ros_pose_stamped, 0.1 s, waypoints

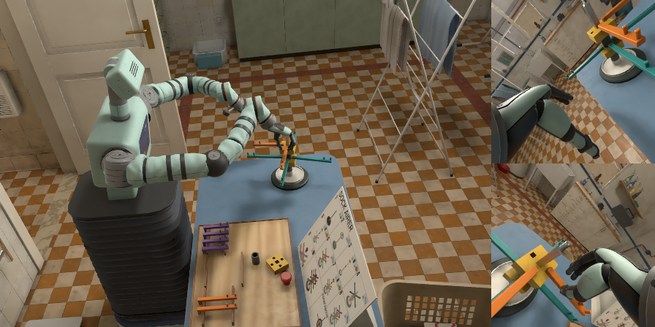R 626 10 200, -1 -7 -100, 97 -24 1, 19, tips 12 24 104, 20 55 105, 5 55 105. L 506 242 150, 0 0 -100, -100 0 0, 81, tips 13 10 103, 18 -89 104, 3 -90 105. Base. Camera 556 -1429 1256, -5 79 -61, 99 -2 -10
right_pose: {position: {x: 0.6264, y: 0.0097, z: 0.1997}, orientation: {x: 0.788, y: 0.615, z: -0.022, w: 0.024}}
right_gripper: {position: 0.0187}
right_thumb: {thumb_x: 0.0122, thumb_y: 0.0237, thumb_z: 0.1043}
right_index: {index_x: 0.0197, index_y: 0.0549, index_z: 0.1048}
right_middle: {middle_x: 0.0053, middle_y: 0.0552, middle_z: 0.1052}
left_pose: {position: {x: 0.5055, y: 0.2425, z: 0.1496}, orientation: {x: 0.707, y: -0.707, z: 0.000, w: 0.002}}
left_gripper: {position: 0.0806}
left_thumb: {thumb_x: 0.0127, thumb_y: 0.0103, thumb_z: 0.1033}
left_index: {index_x: 0.0178, index_y: -0.0890, index_z: 0.1043}
left_middle: {middle_x: 0.0035, middle_y: -0.0895, middle_z: 0.1052}
base: {forward: 0.0000, left: 0.0000, turn_left: 0.000}

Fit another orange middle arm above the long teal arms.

right_pose: {position: {x: 0.6232, y: 0.0033, z: 0.2128}, orientation: {x: 0.792, y: 0.610, z: -0.022, w: 0.024}}
right_gripper: {position: 0.0182}
right_thumb: {thumb_x: 0.0124, thumb_y: 0.0236, thumb_z: 0.1043}
right_index: {index_x: 0.0196, index_y: 0.0545, index_z: 0.1049}
right_middle: {middle_x: 0.0052, middle_y: 0.0544, middle_z: 0.1052}
left_pose: {position: {x: 0.5056, y: 0.2428, z: 0.1495}, orientation: {x: 0.707, y: -0.707, z: 0.000, w: 0.002}}
base: {forward: 0.0001, left: -0.0005, turn_left: -0.001}
